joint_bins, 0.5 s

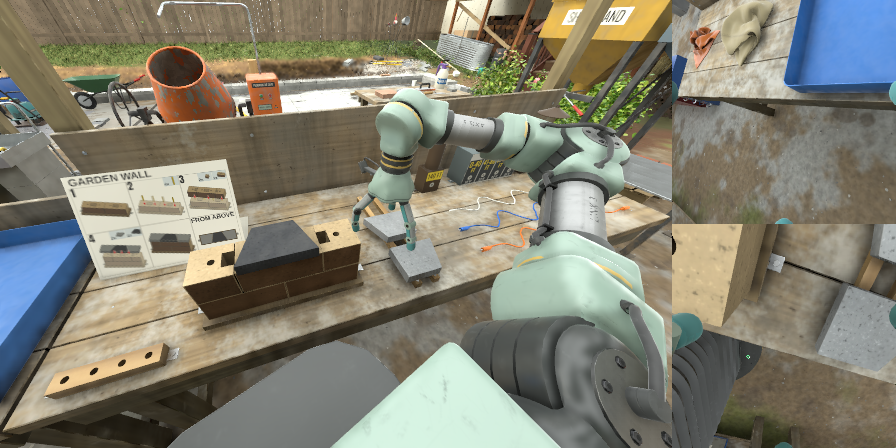R joints 116 72 -101 122 -117 120 -54, 370 -363 1016, 0 0 -100, -45 -89 0, 138, tips 0 -67 146, 71 41 146, -71 41 147. L joints 119 -4 80 131 83 104 117, 374 569 1167, 67 47 -57, 37 -88 -29, 142, tips 0 82 146, 71 -41 147, -71 -41 147. Torso joints 331. Base. Head -33 41. Camera 95 -47 1373, 63 -41 -66, -55 -84 0

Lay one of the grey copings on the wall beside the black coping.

99 167 109 119 109 87 74 247 128 128 128 128 128 128 128 128 128 128 128 128 128 128 128 128 255 128 128 128 128 128 128 128 128 128 128 128 128 128 128 128
